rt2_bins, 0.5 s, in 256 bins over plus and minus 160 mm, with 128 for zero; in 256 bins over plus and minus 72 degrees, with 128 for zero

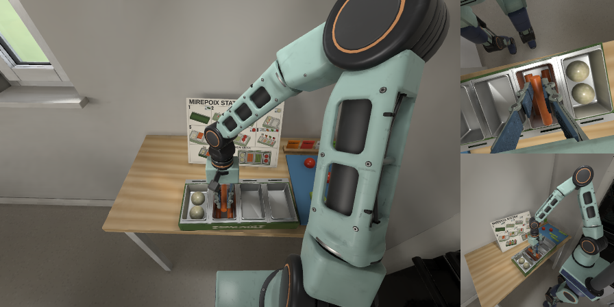R 327 153 971, -16 0 -99, 0 100 0, 20. Base. Camera -1 134 1580, 67 -1 -74, -1 -100 0

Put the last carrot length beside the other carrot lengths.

0 128 128 97 128 128 128 228 128 128 128
